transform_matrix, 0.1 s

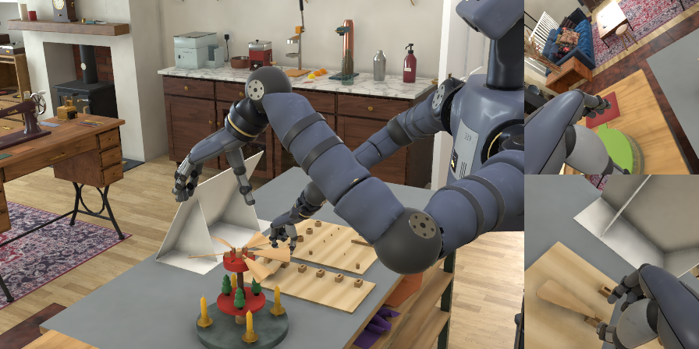R 489 -453 67, 0 0 -100, 86 -51 0, 16, tips 15 25 125, 15 69 126, 6 43 74, -10 41 66, -21 40 60. L 610 225 521, 0 0 -100, -94 34 0, 96, tips 15 12 123, 21 -106 124, 4 -106 125, -13 -107 122, -28 -104 102. Base. Camera 511 1235 930, 2 -94 -35, -100 -1 -3
right matrix: 0.512 0.859 -0.003 0.489 0.859 -0.512 0.000 -0.453 -0.002 -0.002 -1.000 0.067; gripper: 0.016; thumb: 0.015 0.025 0.125; index: 0.015 0.069 0.126; middle: 0.006 0.043 0.074; ring: -0.010 0.041 0.066; little: -0.021 0.040 0.060
left matrix: -0.343 -0.939 0.000 0.610 -0.939 0.343 -0.002 0.225 0.002 -0.001 -1.000 0.521; gripper: 0.096; thumb: 0.015 0.012 0.123; index: 0.021 -0.106 0.124; middle: 0.004 -0.106 0.125; ring: -0.013 -0.107 0.122; little: -0.028 -0.104 0.102
base: 0.000 0.000 0.000

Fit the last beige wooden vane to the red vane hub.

right matrix: 0.513 0.858 -0.002 0.489 0.858 -0.513 -0.001 -0.453 -0.002 -0.001 -1.000 0.065; gripper: 0.015; thumb: 0.015 0.027 0.125; index: 0.015 0.067 0.126; little: -0.022 0.039 0.059
